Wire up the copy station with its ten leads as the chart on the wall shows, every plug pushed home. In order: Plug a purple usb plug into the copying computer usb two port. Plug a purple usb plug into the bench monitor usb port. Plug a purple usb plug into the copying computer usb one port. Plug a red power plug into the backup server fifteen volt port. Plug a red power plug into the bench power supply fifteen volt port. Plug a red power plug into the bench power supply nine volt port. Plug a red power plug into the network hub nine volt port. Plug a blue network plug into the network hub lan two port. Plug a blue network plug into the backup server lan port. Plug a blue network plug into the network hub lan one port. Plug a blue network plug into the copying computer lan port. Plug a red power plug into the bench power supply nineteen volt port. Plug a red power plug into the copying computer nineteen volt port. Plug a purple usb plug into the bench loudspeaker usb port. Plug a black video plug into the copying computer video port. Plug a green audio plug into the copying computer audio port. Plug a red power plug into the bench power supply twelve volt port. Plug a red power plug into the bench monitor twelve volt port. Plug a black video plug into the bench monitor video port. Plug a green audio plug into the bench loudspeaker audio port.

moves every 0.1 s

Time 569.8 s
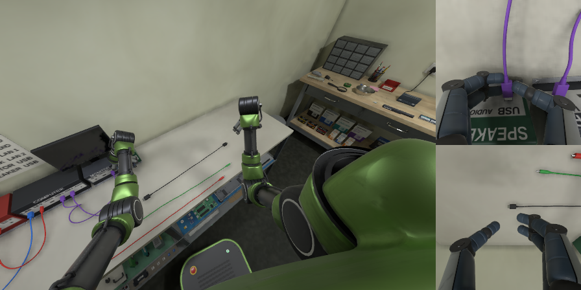C551 R532640393479596520431500427029t500477645i512522646m488523647e540647308 L374682357496600506412499452010t500513628i512486631m488486631e422631280 E476550

L497499503t500494497i500506497m500507497
Lt500493497
Lt500492496i500507496m500508496
hold
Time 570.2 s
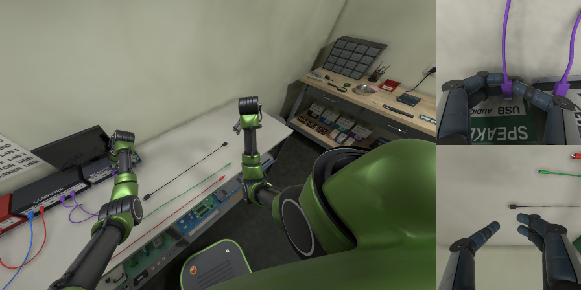C551 R532640393479596520431500427029t500477645i512522646m488523647e540647309 L374682357496600506412499452009t500512628i512486631m488486631e421631281 E476550

hold
L496498503498502498500t500489493i500511494m500511494
L495497505497503497500t500488493m500512494
L494497506497503497500
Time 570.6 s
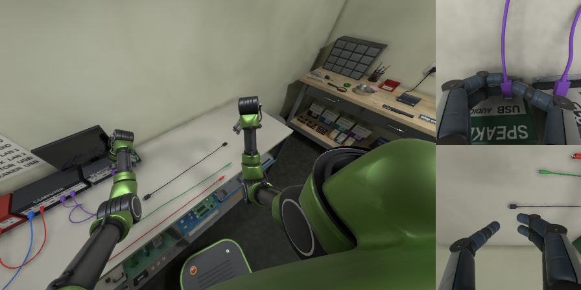C551 R532640393479596520431500427029t500477645i512522646m488523647e540647309 L373682358498600503411500454008t500511627i512486631m488486631e421629283 E476550

L493497507498502498500t500489493i500512494
L493497508
L493498508
hold
